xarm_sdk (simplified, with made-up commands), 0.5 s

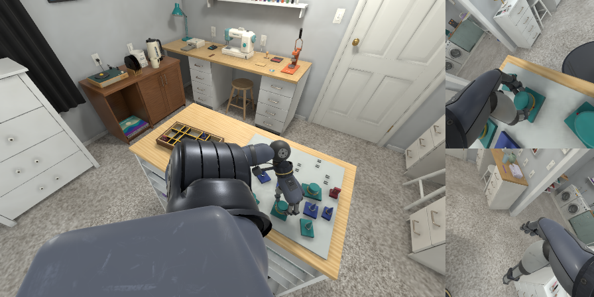R 496 -113 1293, 0 0 -100, 100 0 0, 96, tips 15 -12 123, 21 106 124, 4 106 125, -13 107 122, -28 104 102. L 344 337 913, 1 0 -100, -29 96 0, 35, tips 14 -21 124, 24 -71 126, 7 -72 125, -10 -40 62, -21 -39 56. Base. Head 79 46. Camera 65 79 1541, 13 68 -72, 98 -19 0
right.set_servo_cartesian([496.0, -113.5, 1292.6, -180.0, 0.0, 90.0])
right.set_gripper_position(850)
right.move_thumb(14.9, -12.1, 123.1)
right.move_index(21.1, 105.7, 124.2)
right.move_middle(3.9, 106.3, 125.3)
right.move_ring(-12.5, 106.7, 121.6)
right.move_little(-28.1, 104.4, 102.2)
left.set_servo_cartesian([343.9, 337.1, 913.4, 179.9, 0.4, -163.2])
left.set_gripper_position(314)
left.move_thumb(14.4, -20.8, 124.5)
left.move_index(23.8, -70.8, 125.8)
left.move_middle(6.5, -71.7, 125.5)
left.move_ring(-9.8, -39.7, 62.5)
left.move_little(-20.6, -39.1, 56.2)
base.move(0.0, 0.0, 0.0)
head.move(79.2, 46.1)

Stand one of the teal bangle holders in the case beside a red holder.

right.set_servo_cartesian([496.0, -113.4, 1292.6, -180.0, 0.0, 90.0])
left.set_servo_cartesian([342.8, 338.9, 922.3, 179.9, 0.4, -162.9])
left.set_gripper_position(184)
left.move_thumb(15.4, -32.8, 122.5)
left.move_index(22.8, -64.0, 124.7)
left.move_middle(6.5, -66.9, 124.3)
left.move_ring(-9.7, -40.2, 57.7)
left.move_little(-20.8, -39.8, 52.5)
head.move(79.1, 46.2)
